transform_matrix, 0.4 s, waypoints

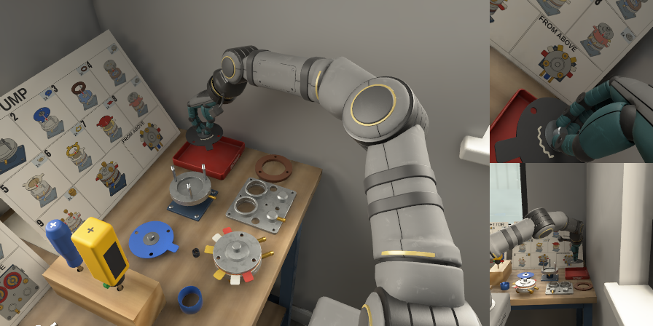R 535 -368 94, 0 1 -100, 99 -17 0, 6, tips 13 30 105, 20 49 105, 5 48 105. Base. Camera 143 204 638, 33 -64 -69, -90 -43 -3
matrix: 0.168 0.986 -0.003 0.535 0.986 -0.168 0.013 -0.368 0.012 -0.005 -1.000 0.094; gripper: 0.006; thumb: 0.013 0.030 0.105; index: 0.020 0.049 0.105; middle: 0.005 0.048 0.105
base: 0.000 0.000 0.000

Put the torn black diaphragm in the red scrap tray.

matrix: 0.168 0.986 -0.002 0.539 0.986 -0.168 0.005 -0.382 0.005 -0.003 -1.000 0.027; gripper: 0.000; thumb: 0.012 0.037 0.103; index: 0.019 0.046 0.104; middle: 0.005 0.045 0.104
